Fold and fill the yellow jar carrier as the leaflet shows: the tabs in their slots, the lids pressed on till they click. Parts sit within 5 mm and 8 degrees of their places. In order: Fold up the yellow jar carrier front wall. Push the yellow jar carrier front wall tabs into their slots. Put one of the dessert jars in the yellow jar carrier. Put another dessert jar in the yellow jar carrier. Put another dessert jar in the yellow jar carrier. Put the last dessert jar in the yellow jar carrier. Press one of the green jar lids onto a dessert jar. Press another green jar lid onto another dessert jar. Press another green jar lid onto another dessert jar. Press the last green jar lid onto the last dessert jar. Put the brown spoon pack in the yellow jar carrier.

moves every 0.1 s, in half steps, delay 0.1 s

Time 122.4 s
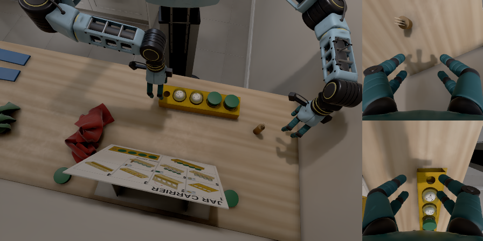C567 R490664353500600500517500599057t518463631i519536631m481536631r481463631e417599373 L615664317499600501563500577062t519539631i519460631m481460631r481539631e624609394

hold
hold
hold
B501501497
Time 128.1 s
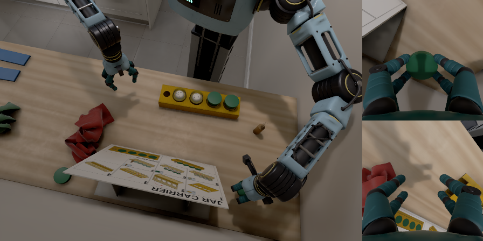C567 R453664361500600498590501544061t518461631i519539631m481539631r481461631e414597427 L565668262500600499593500538040t520526630i519470631m481471631r481526631e615610321

R414498548499550502500 L443424580502488499500
R414498548499550502500 L427460592502492499500
R414500548499548502500 L417490601
R414498548498548501500 L412510604502498501500
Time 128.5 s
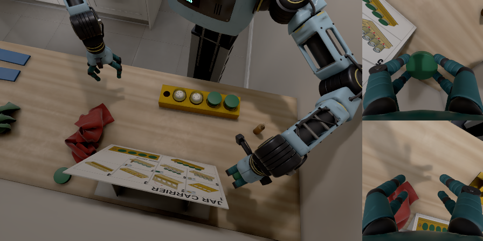C567 R438664369499600497599501516061t518461631i519539631m481539631r481461631e413596442 L557654274501600499589500545040t520526630i519470631m481471631r481526631e617607321

R414498548498548501500 L411518609502498501500e468522490
R414498548499548502500 L414520610e461522488
R414500548499550502500 L416518612501498502500
R414500548499550502500 L419516613501496502500
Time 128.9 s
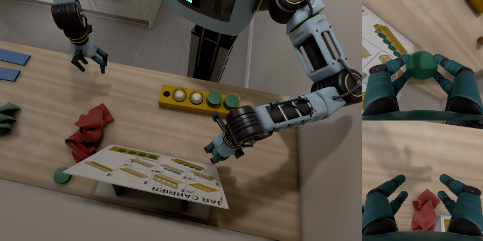C567 R423664377498600497599501488061t518461631i519539631m481539631r481461631e415595454 L542656292501600499589500546040t520526630i519470631m481471631r481526631e613611320

R414498548498550501500 L419514615
R414498548498548501500 L421514614
R414498548499548502500 L421514614502498499500
R415498548499548502500 L423514614
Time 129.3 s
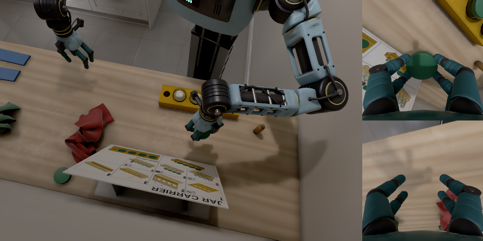C567 R409664385497600496592501460061t518461631i519539631m481539631r481461631e417594462 L528659311500600499588500548040t520526630i519470631m481471631r481526631e604616318

R415498548499550502500 L423514614502496501500e412520495
R415498548498550501500 L423514614e408508496
R415498548499548502500 L425512613501496502500e402504499
R415498548499548502500 L424512611e397494501
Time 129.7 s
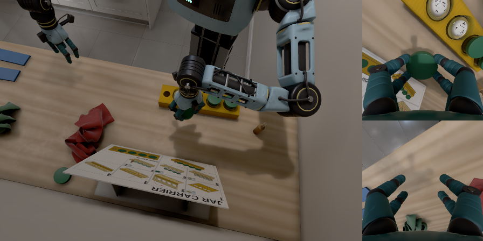C567 R393664393496600496576501435061t518461631i519539631m481539631r481461631e419593466 L515662330501600499587500549040t520526630i519470631m481471631r481526631e589620317

R415498548499548502500 L432512601e403498508
R415498548499550502500 L442510586501498502500e417502514
R419496545499548502500 L461506562
R426496541499544502500 Lt499471488i501547474m501547474r501456474
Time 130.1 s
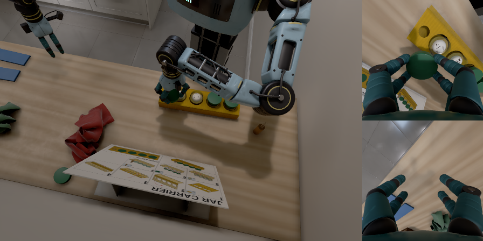C567 R378664401495600497555500416061t518461631i519539631m481539631r481461631e420593467 L502664347501600499586500550040t520526630i519470631m481471631r481526631e572620318

R444496532499534502500
R470498518 L501500504i501547474m501547474r501456474
R489498507501508502500 Li501547474m501547474r501456474
R499498502 Lt498471488i501547474m501547474r501456474
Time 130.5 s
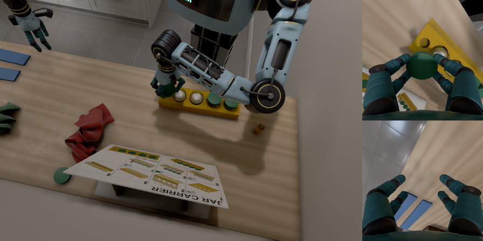C567 R368664407494600497536499407061t518461631i519539631m481539631r481461631e419593466 L500664352500600499586500551040t520526630i519470631m481471631r481526631e568621319

Li501547474m501547474r501456474
Li501547474m501547474r501456474
Li501547474m501547474r501456474
Li501547474m501547474r501456474
R504496499 L506500498i502547474m501547474r501456474
R506496498 Li502547474m502547474r502456474
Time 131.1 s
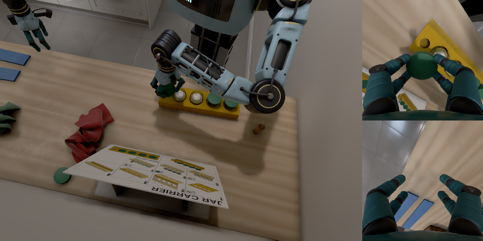C567 R367664407493600498535500406061t518461631i519539631m481539631r481461631e419593466 L499664352500600499586500551040t519526630i519470631m481471631r481526631e568621320

Li502547474m502547474r502456474
Li502547474m502547474r502456474
L504498501i502547474m502547474r502456474
Li502547474m502547474r502456474
Li502547474m502547474r502456474
Li502547474m502547474r502456474
Li502547474m502547474r502456474 B500498505
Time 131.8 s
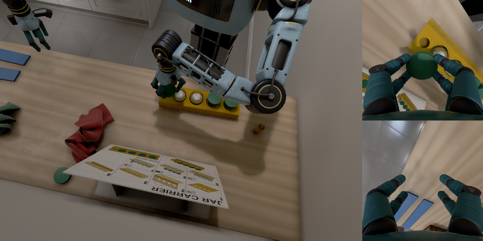C567 R367664406493600498535500406061t518461631i519539631m481539631r481461631e419593466 L500664352500600499586500551040t519526630i519470631m481471631r481526631e568621319

Lt499471489i502547474m502547474r502456474 B499495515
Li502547474m502547474r502456474 B499491526
Li502547474m502547474r502456474 B499487536
Li502547474m502547474r502456474 B499484546
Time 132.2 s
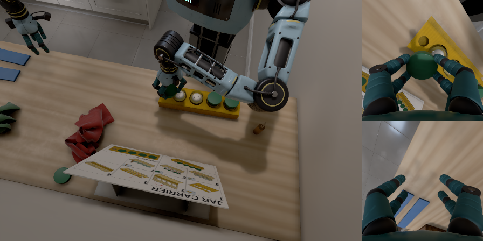C567 R367664400493600497539500408061t518461631i519539631m481539631r481461631e416593462 L501664351500600499584500554040t520526630i519470631m481471631r481526631e571621322

Li502547474m502547474r502456474 B498481555
Li502547474m502547474r502455474 B498479562
Li502547474m502547474r502455474 B498477568
Li502547474m502547474r502456474 B499475573
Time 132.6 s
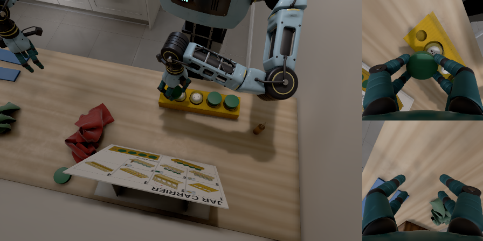C567 R366664377494600496553500415061t518461631i519539631m481539631r481461631e404593446 L507664350500600499574500567040t520526630i519470631m481471631r481526631e580621332

Li502547474m502547474r502456474 B499473577
Li502547474m502547474r502455474 B498472579
Li502547474m502547474r502455474 B498472580
Li502547474m502547474r502455474 B498473579
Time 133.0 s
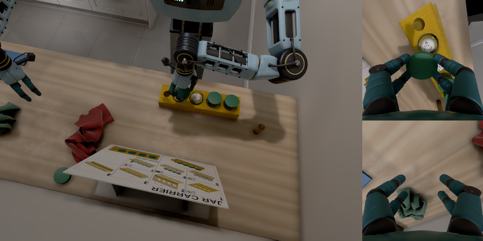C567 R371664344495600495571500429061t518461631i519539631m481539631r481461631e393593420 L514664349500600500557500582040t520526630i519470631m481471631r481526631e590621349

Lt498471489i502547474m502547474r502455474 B499474576
Li502547474m502547474r502455474 B499475572
Li502547474m502547474r502455474 B498477567
Li502547474m502547474r502456474 B498479560
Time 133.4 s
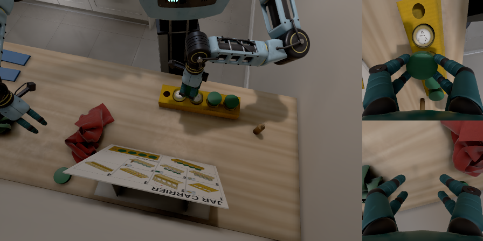C567 R384664313496600494585500447061t518461631i519539631m481539631r481461631e388593392 L522664351500600500537500593040t519526630i519470631m481471631r481526631e596621368

Li502547474m502547474r502456474 B499482552
Li502547474m502547474r502456474 B499485543
Li502547474m502547474r502455474 B499489534
Li502547474m502547474r502455474 B499492523
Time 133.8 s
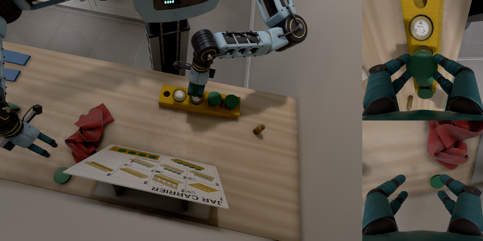C567 R397664293497600493592500462061t518461631i519539631m481539631r481461631e388593372 L527664353501600500521500598040t519526630i519470631m481471631r481526631e598621381

Li502547474m502547474r502455474 B499496512
Li502547474m502547474r502456474
Li502547474m502547474r502456474
Li502547474m502547474r502455474
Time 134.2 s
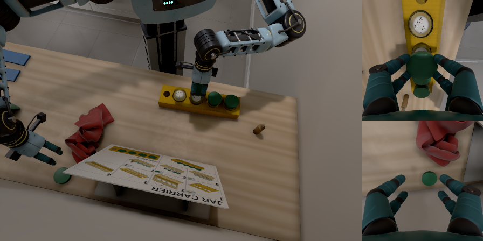C567 R401664288497600493594500466061t518461631i519539631m481539631r481461631e389593366 L529664354500600500517500599040t519526630i519470631m481471631r481526631e598621386

Li503547473m503547473r503455473
Li503547473m503547473r503455473
Li503547473m503547473r503455473
Li503547474m503547474r503455474
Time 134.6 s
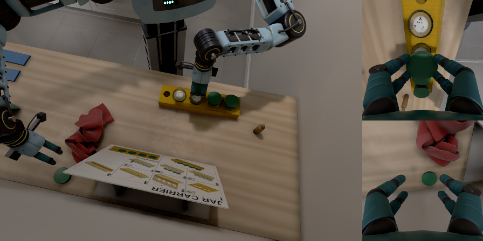C567 R401664289497600493594500466061t518461631i519539631m481539631r481461631e389593366 L529664354500600500517500599040t519527630i519471631m481471631r481526631e598621385

Li503547474m503547474r503455474
Li503547473m503547473r503455473
Li503547473m503547473r503455473
Li503547473m503547473r503455473
Li503547473m503547473r503455473
Li503547473m503547473r503455473
R503504495 L501504504494500502500i503547473m503547473r503455473
R504518482 L502512508486500504500i503547473m503547473r503455473
R505536465 L503524510476500504500i503547473m503547473r503455473
